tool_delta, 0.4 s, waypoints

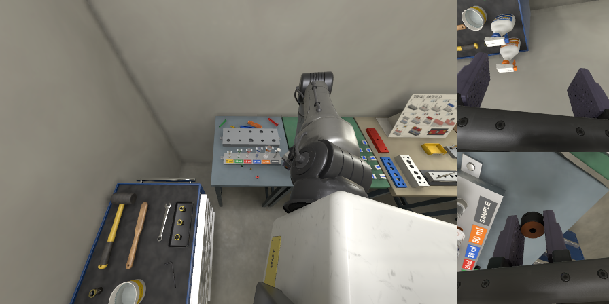R 359 835 395, 0 100 0, 62 0 -78, 26. L -326 246 -470, 0 100 0, -32 0 -95, 94. Base. Head -71 60. Camera 919, 0 86 51, 100 0 0

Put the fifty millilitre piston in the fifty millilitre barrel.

R481407417500501519496 L500500500 E501500
